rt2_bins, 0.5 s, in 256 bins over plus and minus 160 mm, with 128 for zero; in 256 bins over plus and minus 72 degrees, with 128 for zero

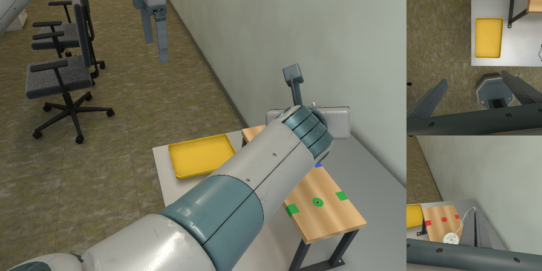R 869 -243 428, 71 55 -43, 69 -67 28, 2. L 669 214 417, 0 0 -100, 0 -100 0, 128. Camera 450 -596 807, 31 68 -67, 91 -42 -1

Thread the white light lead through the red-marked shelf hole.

0 135 155 92 151 125 101 255 128 128 128 128 128 128 0
